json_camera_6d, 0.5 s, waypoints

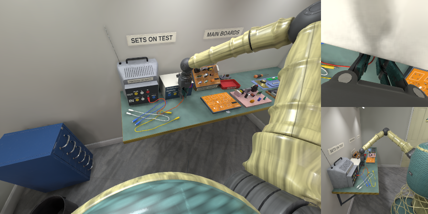R 167 -94 886, 1 71 70, 96 -19 18, 21. Camera 614, 0 -71 -70
{"arm": {"position": [0.167, -0.094, 0.886], "rotation": [-0.264, -0.676, 0.688, 0.964, -0.190, 0.184], "gripper": 0.021}}

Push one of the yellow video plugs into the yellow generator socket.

{"arm": {"position": [0.165, -0.106, 0.850], "rotation": [-0.190, -0.710, 0.678, 0.982, -0.136, 0.133], "gripper": 0.044}}
